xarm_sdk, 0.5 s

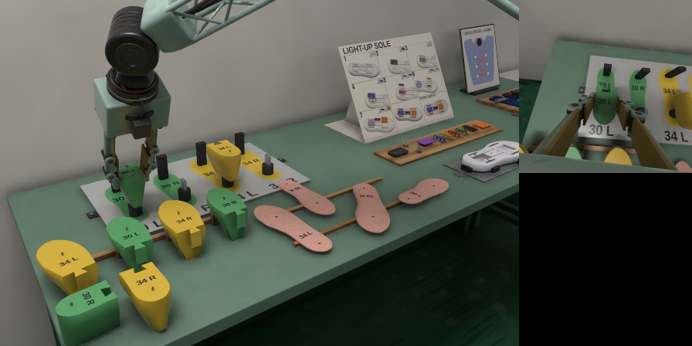R 754 -824 106, -2 -43 -90, -100 4 0, 53. Camera 1027 97 570, -49 -75 -45, -83 55 0
arm.set_servo_cartesian([754.4, -824.2, 106.4, -180.0, -25.7, -92.3])
arm.set_gripper_position(255)

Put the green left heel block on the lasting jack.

arm.set_servo_cartesian([754.6, -823.8, 99.7, -179.9, -25.7, -92.3])
arm.set_gripper_position(208)
